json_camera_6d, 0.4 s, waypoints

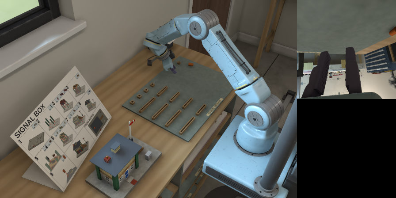R 128 -160 1596, 54 59 59, -7 -67 74, 26. Base. Camera 1062, 0 -73 -68
{"arm": {"position": [0.128, -0.160, 1.596], "rotation": [-0.835, 0.446, 0.321, -0.074, -0.670, 0.738], "gripper": 0.026}, "base": [0.000, 0.000, 0.000]}

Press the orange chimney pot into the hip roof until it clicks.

{"arm": {"position": [0.195, -0.226, 1.726], "rotation": [-0.743, 0.411, 0.527, 0.145, -0.671, 0.727], "gripper": 0.026}, "base": [0.000, 0.000, 0.000]}
